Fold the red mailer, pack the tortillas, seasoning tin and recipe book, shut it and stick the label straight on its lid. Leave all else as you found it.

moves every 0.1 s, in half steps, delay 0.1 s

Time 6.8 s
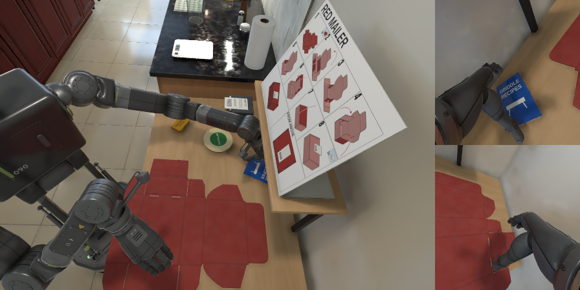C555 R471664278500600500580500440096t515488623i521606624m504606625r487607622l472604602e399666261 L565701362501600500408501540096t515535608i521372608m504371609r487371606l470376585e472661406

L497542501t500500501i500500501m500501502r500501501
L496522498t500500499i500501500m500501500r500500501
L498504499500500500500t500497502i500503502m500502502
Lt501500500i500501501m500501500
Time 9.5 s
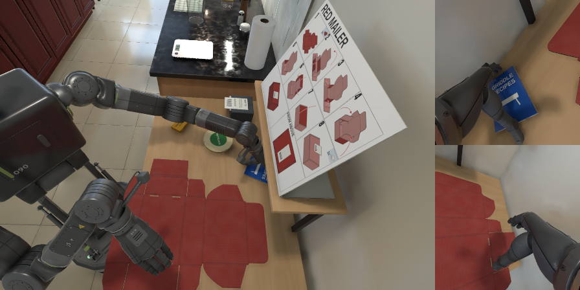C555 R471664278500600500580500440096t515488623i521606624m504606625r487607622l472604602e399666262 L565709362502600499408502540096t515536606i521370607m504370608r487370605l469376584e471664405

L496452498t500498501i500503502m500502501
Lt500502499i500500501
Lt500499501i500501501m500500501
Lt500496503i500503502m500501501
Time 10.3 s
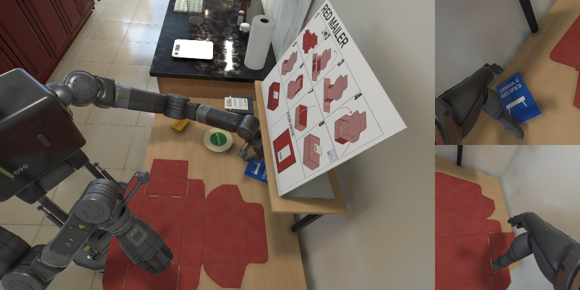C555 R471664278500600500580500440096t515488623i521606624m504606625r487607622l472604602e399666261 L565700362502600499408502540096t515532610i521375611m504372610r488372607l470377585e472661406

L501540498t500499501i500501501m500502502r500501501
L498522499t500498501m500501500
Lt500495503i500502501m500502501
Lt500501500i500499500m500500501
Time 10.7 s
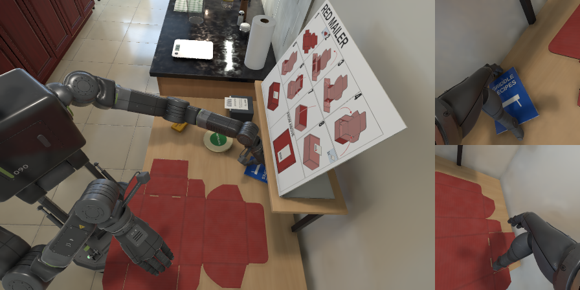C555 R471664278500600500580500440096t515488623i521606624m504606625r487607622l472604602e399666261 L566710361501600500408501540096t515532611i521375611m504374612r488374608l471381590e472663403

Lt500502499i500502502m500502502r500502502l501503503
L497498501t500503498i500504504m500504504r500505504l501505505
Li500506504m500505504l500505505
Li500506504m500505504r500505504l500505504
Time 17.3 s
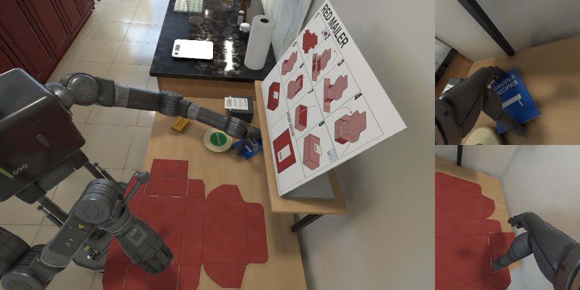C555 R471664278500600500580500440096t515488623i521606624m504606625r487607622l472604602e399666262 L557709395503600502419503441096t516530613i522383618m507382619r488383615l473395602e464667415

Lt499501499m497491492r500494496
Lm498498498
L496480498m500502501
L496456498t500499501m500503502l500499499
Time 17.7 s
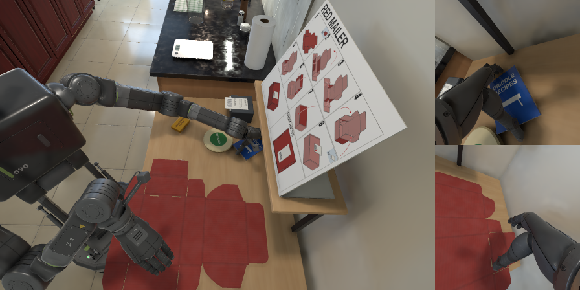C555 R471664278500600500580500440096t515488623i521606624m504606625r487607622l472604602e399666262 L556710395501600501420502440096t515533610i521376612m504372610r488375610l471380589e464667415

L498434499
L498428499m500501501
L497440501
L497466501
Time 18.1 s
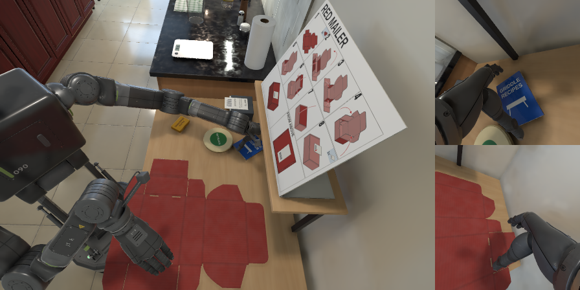C555 R471664278500600500580500440096t515488623i521606624m504606625r487607622l472604602e399666261 L556700395501600501420502440096t515532611i521376612m504375612r488375610l471379589e466664416

hold
hold
hold
hold
hold
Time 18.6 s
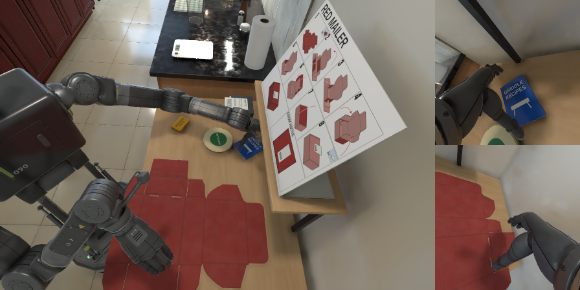C555 R471664278500600500580500440096t515488623i521606624m504606625r487607622l472604602e399666261 L556696395501600501420502440096t515531611i521376612m504375613r488375610l471379588e467663416

Lt500498502i500502503m500501501
Lt500493505i500508507m500505504r500503502l500501501
Lt501487509i500514511m500510508r500508506l500505505
Lt500484509i500516509m500514509r500514510l500508508
Lt500487506i500512506m500510507r499510508l500511510
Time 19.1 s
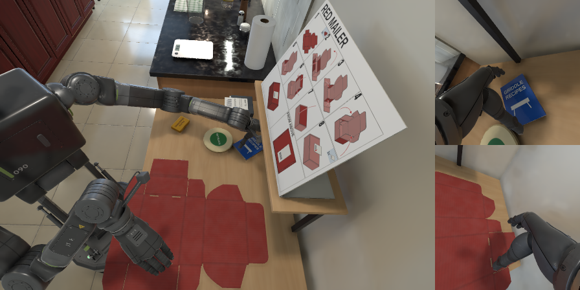C555 R471664278500600500580500440096t515488623i521606624m504606625r487607622l472604602e399666261 L556696395501600501420502440096t515523618i521385620m504382619r488380613l471382591e467663416

Lt501492503m500509505r500508505
Lt500497502r500507503l501506504
Lt500499501r500505502l501505503
hold
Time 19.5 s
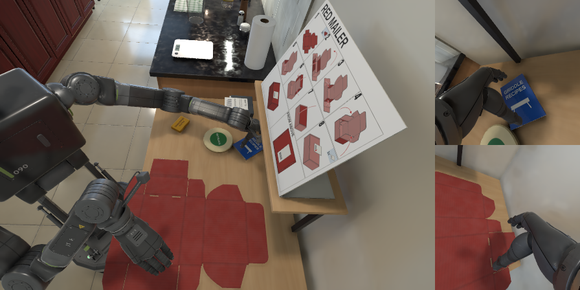C555 R471664278500600500580500440096t515488623i521606624m504606625r487607622l472604602e399666261 L556696395501600501420502440096t516512623i521394624m504393625r488391621l471393600e467663416

R496500500 L498498499l501503502
Re494494504 Ll501503502e498490499
Re488488503 Ll500501501e495482498
R498498499e482480505 Ll500499500e493474497
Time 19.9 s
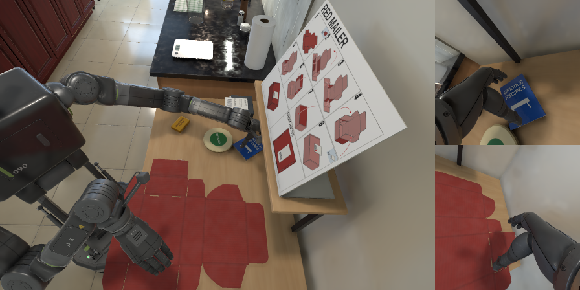C555 R471664278500600500580500440096t515488623i521606624m504606625r487607622l472604602e399666262 L557696395501600501420502440096t515512623i521394624m504393625r487393621l472397603e467663416

Re480480506 Le492474494
Re478478505 Le491472491
Re478476505 Le492470490
Re480476506 Le492470490
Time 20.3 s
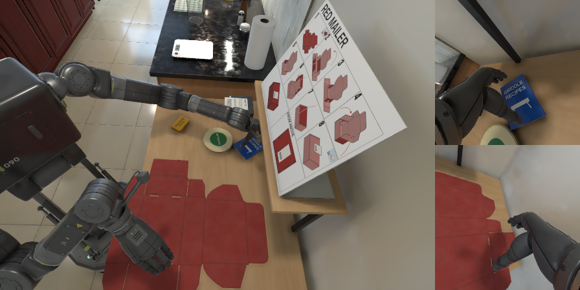C555 R471664278500600500580500440096t515488623i521606624m504606625r487607622l472604602e395662262 L556696395501600501420502440096t515512623i521394624m504393625r487393621l472397603e465657415

Re482476505 Le493472492
R497498501e485480504 L496498500e494476493
R496496500e489484504 Le496482494
Re494490504 L496494498
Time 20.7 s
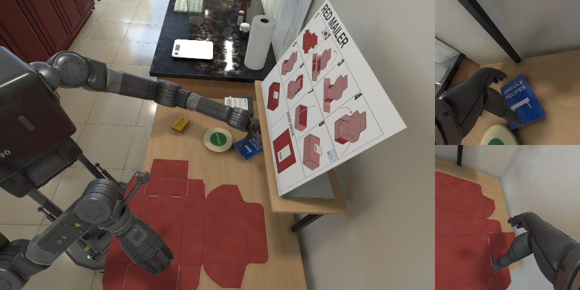C555 R471664278500600500580500440096t515488623i521606624m504606625r487607622l472604602e391657263 L556696395501600501420502440096t515512623i521394624m504393625r487393621l472397603e464652414

hold
L498494499
R498496499
hold
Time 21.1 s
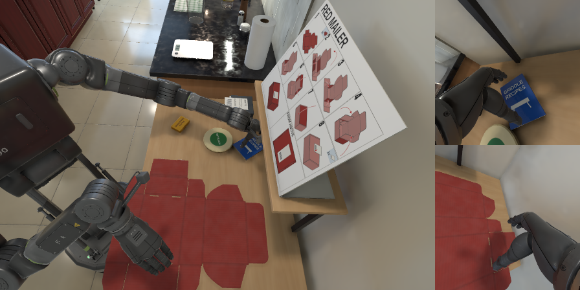C555 R471664278500600500580500440096t515488623i521606624m504606625r487607622l472604602e390656263 L556696395501600501420502440096t515512623i521394624m504393625r487393621l472397603e463650413

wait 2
R496498498 L496496498
R497498497 L497496497 B499501500
R496498494 L496496494 B499502500
R497496492 L497496492 B498503500
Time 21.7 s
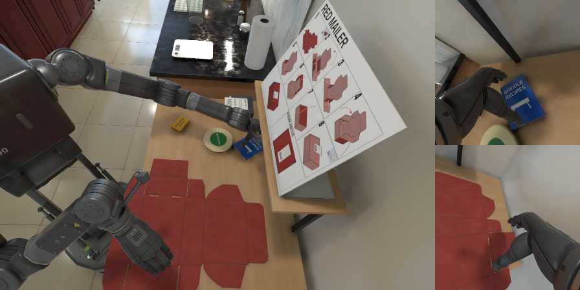C555 R471664278500600500580500440096t515488623i521606624m504606625r487607622l472604602e390656263 L556696395501600501420502440096t515512623i521394624m504393625r487393621l472397603e463650413

R496496489 L496496489 B498504500
R495498487 L497496488 B497506500
R494498484 L496496485 B496507500
R497498483 L497498483 B495507500
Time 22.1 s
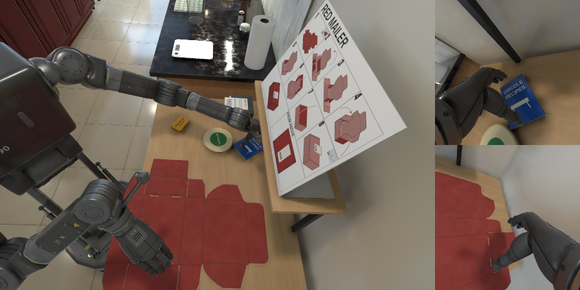C555 R471664278500600500580500440096t515488623i521606624m504606625r487607622l472604602e390656264 L556696394501600501420502440096t515512623i521394624m504393625r487393621l472397603e464651414

R495496482 L494498480 B495508500
R493496477 L494496475 B495509501
R494498475 L494496473 B495510501
R496498474 L495498476 B494510500
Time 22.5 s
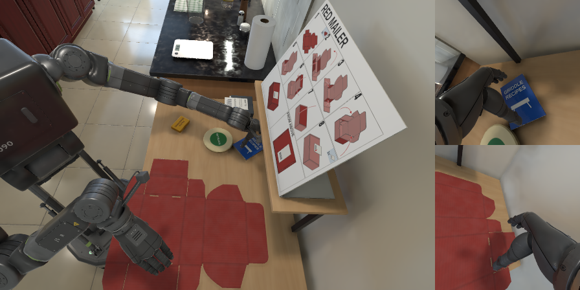C555 R471664278500600500580500440096t515488623i521606624m504606625r487607622l472604602e389656266 L556696395501600501420502440096t515512623i521394624m504393625r487393621l472397603e464651416

R495498472 L495496472 B493511500
R493498471 L494496469 B493512500
R492498470 L492496468 B493512500
R493498466 L494498469 B492513500
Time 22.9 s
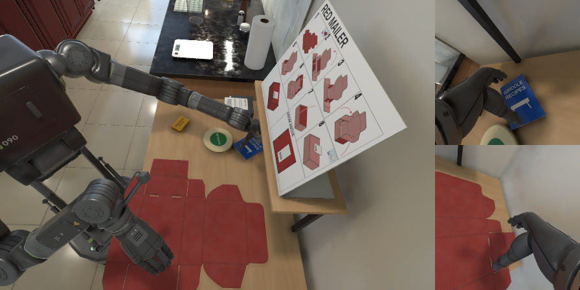C555 R471664278500600500580500440096t515488623i521606624m504606625r487607622l472604602e388656269 L556696395501600501420502440096t515512623i521394624m504393625r487393621l472397603e466652418

R494498464 L493498466 B492514500
R491496465 L493494466 B492514500
R493496466 L494496464 B492514500
R493498462 L493496462 B491515501
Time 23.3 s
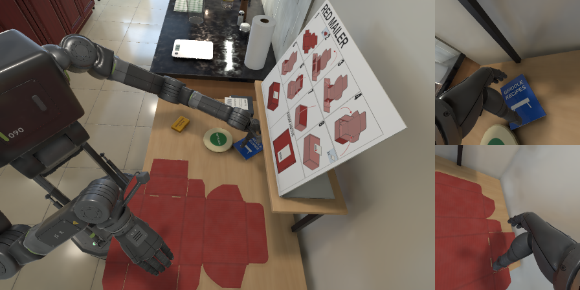C555 R471664278500600500580500440096t515488623i521606624m504606625r487607622l472604602e386656272 L556696395501600501420502440096t515512623i521394624m504393625r487393621l472397603e467653420

R493498462 L493496462 B491515501
R492498464 L493498462 B491515500
R493496462 L493498462 B491515500
R493498462 L493496462 B491516500
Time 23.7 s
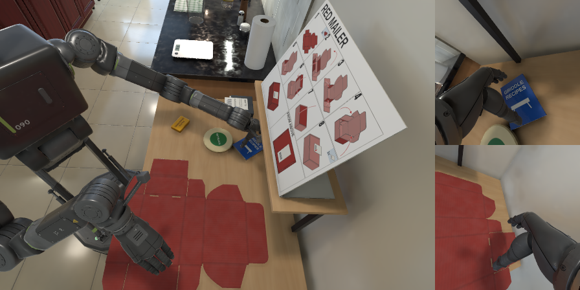C555 R471664278500600500580500441096t515488623i521606624m504606625r487607622l472604602e385655276 L556696395501600501420502440096t515512623i521394624m504393625r487393621l472397603e468653422

R493498462 L493496462 B491516500
R493498462 L493496462 B491515500
R493496462 L495496463 B491515501
R492498464 L493496462 B491515501
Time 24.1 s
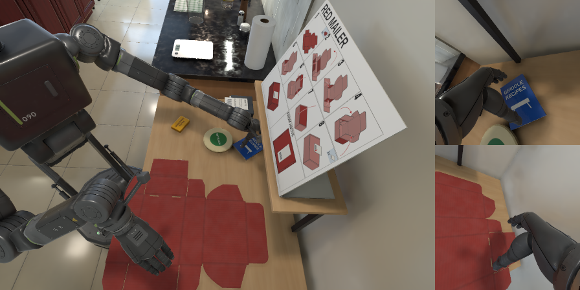C555 R471664278499600500580500441096t515488623i521606624m504606625r487607622l472604602e384655281 L556696395501600501420502440096t515512623i521394624m504393625r487393621l472397603e470653424

R492498464 L492498464 B491515500
R493498466 L494496464 B492514500
R491496465 L494496464 B492514500
R492498468 L495498467 B492513500
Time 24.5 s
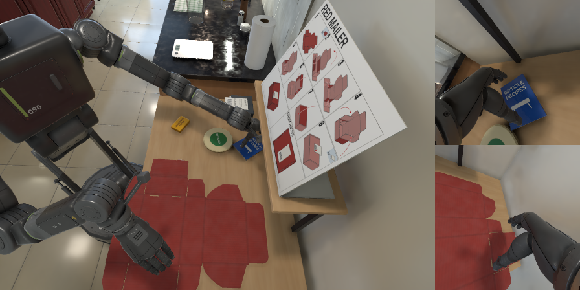C555 R471664278500600500580500441096t515488623i521606624m504606625r487607622l472604602e383654285 L556696395501600501420502440096t515512623i521394624m504393625r487393621l472397603e471653426

R493500466 L495498467 B492513500
R493498471 L493494471 B493512500
R493498471 L493496473 B494511500
R494498473 L494496473 B494510500
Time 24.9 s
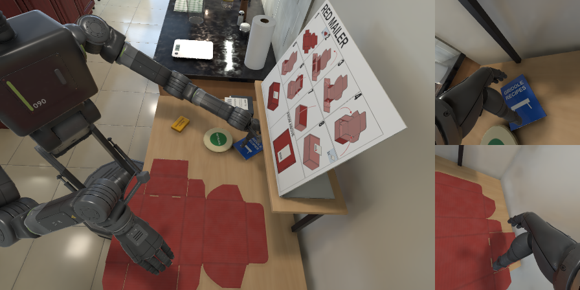C555 R471664279500600500581500441096t515488623i521606624m504606625r487607622l472604602e382653289 L557696395501600501420502440096t515512623i521394624m504393625r487393621l472397603e472653428

R494498473 L496496474 B494510501
R495496478e495490487 L495496478 B494509501
R495496482 L493498481 B495508500
R495498482 L495498482 B496507500
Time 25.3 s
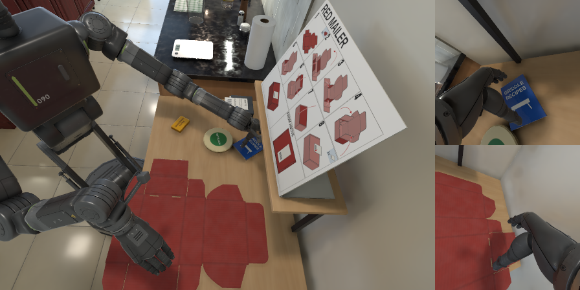C555 R472664279500600500581500441096t515488623i521606624m504606625r487607622l472604602e382652292 L557696395501600501420502440096t515512623i521394624m504393625r487393621l472397603e473652429

R494498484 L497496483 B497506500
R496498485 L498496486 B497505500
R496498489 L496496489 B497505500
R497498492 L495496491
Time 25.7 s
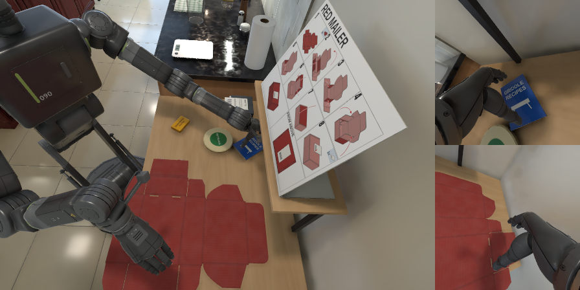C555 R471664278500600500581500441096t515488623i521606624m504606625r487607622l472604602e381651294 L557696395501600501420502440096t515512623i521394624m504393625r487393621l472397603e473651429

R497498497 B499502500
R497498497 L497498497
B499501500
R496498498
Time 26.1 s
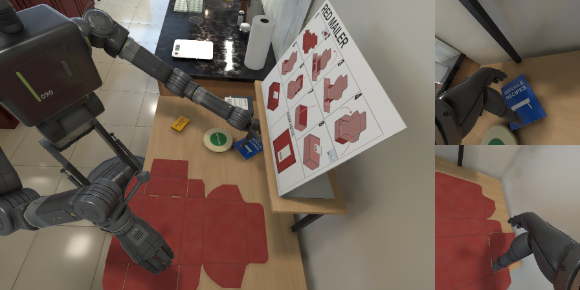C555 R472664278500600500581500441096t515488623i521606624m504606625r487607622l472604602e381650295 L557696395501600501420502440096t515512623i521394624m504393625r487393621l472397603e473651429

hold
hold
hold
hold
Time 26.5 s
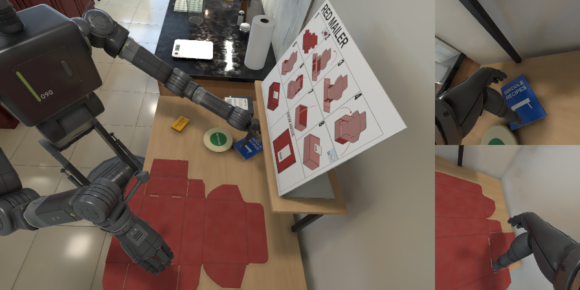C555 R471664278500600500581500441096t515488623i521606624m504606625r487607622l472604602e381650295 L556696395501600501420502440096t515512623i521394624m504393625r487393621l472397603e473651429

Rt515509502i501506498m500502500
Rt545536498i502518491m500514497r499507498l499501499
Rt559566481i504527484m500523494r498516493l497504498
Rt542587461i505531477m500535485r496531482l493511492
Rt503583453i503520483m501530483l489519483
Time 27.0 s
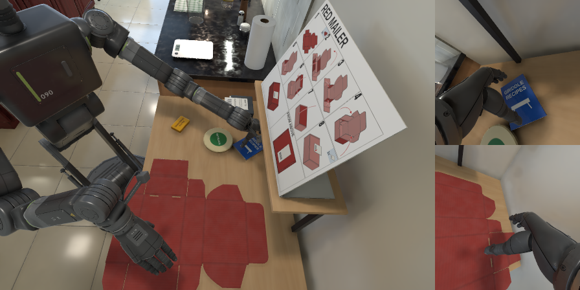C555 R471664278500600500581500441087t558518622i523621617m504619623r487614619l471604603e381650295 L556696395501600501420502440096t515512623i521394624m504393625r487393621l472397603e473651429

Rt481556467i502510490r497521484l492513488
Ri501504496m500511490l495507492
Rt489508496i501504496m500506494r499505494l498503496
R497500501t494503499r500502497 L496496498t500499500i500502501m500502500r500502500l499500500
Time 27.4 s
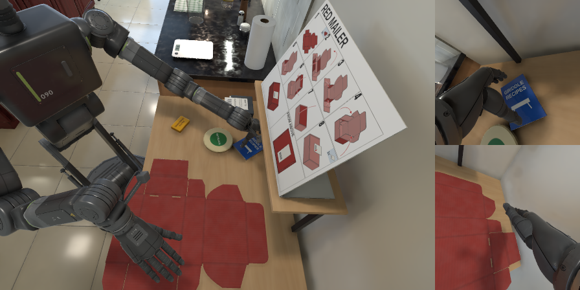C555 R471664278500600500581500441029t561601575i526639602m505650606r483644600l462619591e381650295 L556696395501600501420502440096t515512623i521394624m504393625r487393621l472397603e473651429

R493510510501490498500i500503496 L485492493499504502500
R487526518500478496500r500501499 L470488484498508505500t500497501i500504501m500502500r500502500l500501501
R481540527500466496500l499504495 L453484477496512509500m500503500r500503500
R480548530501460494500i500503496 L442480472495514511500t500495501i500504500l500502501
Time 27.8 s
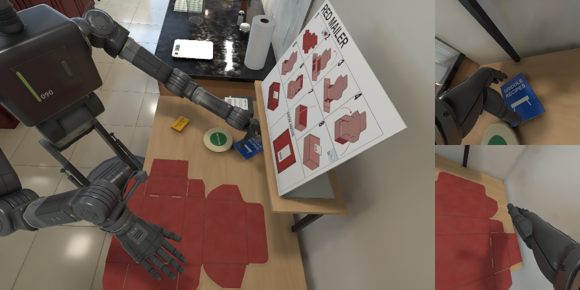C555 R471666280501600500584499446029t556604574i527642599m504653602r483645597l461619590e378653295 L554695394500600500419500442096t515511623i521397625m504395625r487395622l472398604e473652430

R480552535501458494500i500502498l499503496 L436480467495516511500i500501500m500501500r500504500
R481552533500458491500i500502497 L436480467495516511500t500493501i500504501m500501500r500506500l500504502
R482552536499458493500i500502497 L434480466494516513500t500497500i500503500m500505500r500504500l500501500
R482552536501458494500 L434478466496516514500t500496500i500505500r500505500l500501501
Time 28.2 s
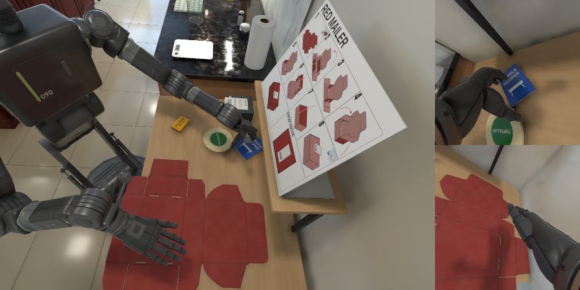C555 R467676287505600500596495471030t555604574i527644597m504653602r483645597l461621588e369659295 L542692387493600497413492451092t515505625i521400625m504397625r488400622l472400605e470656433

R482552536501458494500i500499500 L434480466496516514500t500497499i500504499m500506500r500504500
R481552533501458494500i500499501 L437480465494518513500t499496500i500505500m500505500r500505500l500503502
R480554535501458494500 L435480464494518513500t499496500m500505500r500504500l501506503
R482552536501458494500 L434480466494516513500t500495500i500504500m500505500r500505500l501503501e494506495
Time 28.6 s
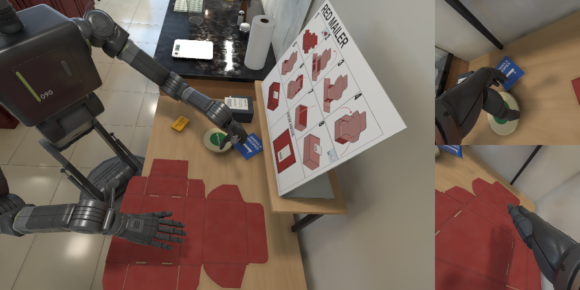C555 R464687293509600502600491500029t555604574i527643596m504653602r483645597l461620588e361663295 L530688380484599495410483461080t515500624i521407625m504404625r488406621l472402606e468659433

R482552536501458492500 L436480467494516513500t500496500i500504500m500505500r500504500l500503501
R483552534501458492500 L436480467494516513500t500498500i500502500m500501500r500505500l500505502
R483554534501458494500 L436480467496518514500t500494500i500504500m500502500r500504500
R483550534501458494500 L436482467496516514500t500496500i500505500m500504500r500504500l500506501
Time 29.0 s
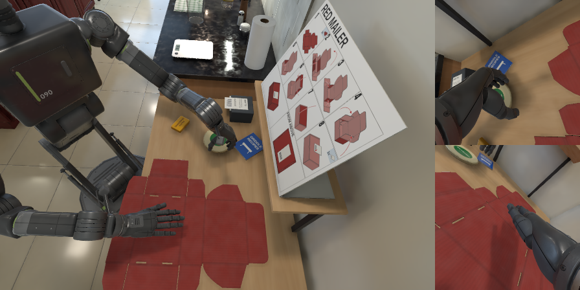C555 R461698300512599506595486528029t555604574i527644597m504653602r483645597l461620588e357665296 L517685373475597494407474472071t515496624i521411625m504409625r488411621l472407608e466661431

R483546532501462494500 L445484471495514511500t500496500m500505500
R486538527501468494500 L457486478496510509500m500505500l500502500e500500491
R490524517499478497500 L474490488498506505500t500497500i500502500m500501500e503496497
Lt500499500i501500500m500501500
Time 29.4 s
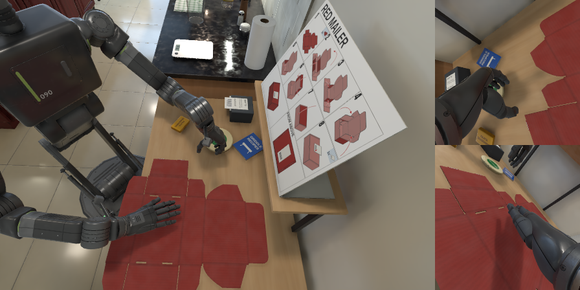C555 R458707306514598510584483552029t555604574i527644597m504653602r483645597l461620588e356667297 L506682367468594494407467482062t515491624i521416625m504414625r488415621l472413609e464662428

L498498499m500501500
R499498502 Lt500501500i500499500
hold
hold
hold
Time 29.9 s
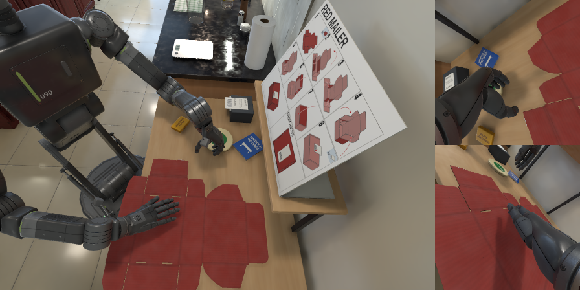C555 R458709307514599510582483555029t555604574i527644597m504653602r483645597l461620588e357667298 L505681367466594494408466483061t515491624i521416625m504415625r488415621l472413609e465662428

R499498502 L499498502
hold
R499498502
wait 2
R498524504
R497550503
R496570505
R497562501
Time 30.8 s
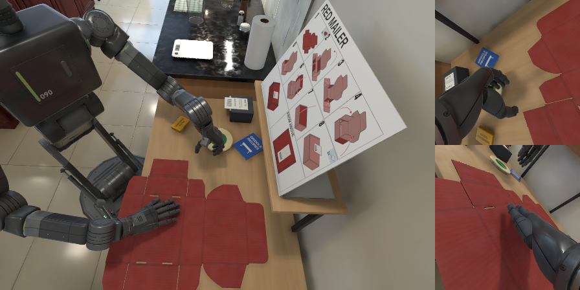C555 R458715308514599510582483555029t555604574i527644597m504653602r483645597l461620588e357668299 L505681367466594494408466483061t515491624i521416625m504415625r488415621l472413609e465662428

R497542501
R495530502m499497504
R495522502497500507500l500502497
Rm499495506r499496505l500502497 L502500501
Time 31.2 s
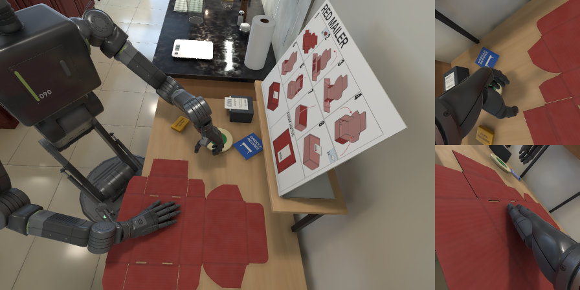C555 R458720308519598512581478555034t555604574i527647592m505659595r483648593l460621587e357670302 L504681367467594494408466483061t515491624i521416625m504415625r488415621l472413609e465662428

Rm499494507l500502497
R487518514i500496505m499491510r499495506l500502496 L500496500
R474520534i500496506m499491512r499494507l500502496 L500492500500502500500e508492506
R459522556495498511500i501495506m500490512l500502496 Le512490508
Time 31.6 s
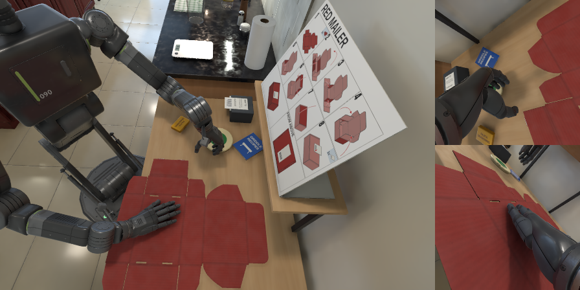C555 R458720309520597512581477554033t555604574i525647593m502658596r480648594l460622587e356671302 L505681367466594494408466483061t515491624i521416625m504415625r488415621l472413609e465662428

R447522575i502494508m503489513r503493508l499502496 L501494503
R438522584494494513500i503493508r504493508l500500499
R435522587i503492508m505488513r505492509l500499500
R435522587i503492508 L499498502
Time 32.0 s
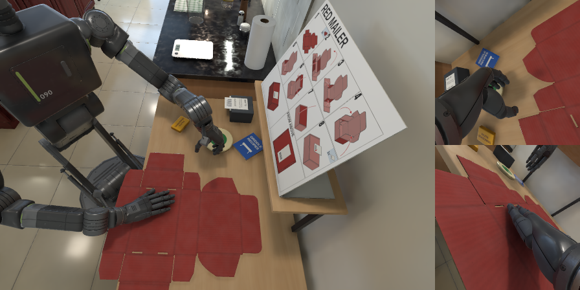C555 R450720321521597512581476553032t555604574i525646594m499657597r479646595l461621588e346674304 L505680367466594494407466484061t515491624i521416625m504415625r488415621l472413609e466660429

R435524585493492515500i504493508m506488513r505493508l499502497
R439526582r505493508l499503495
R442526575i504493507m507488513r505493508l499504495
R455514556493492515500i503493507m508488513
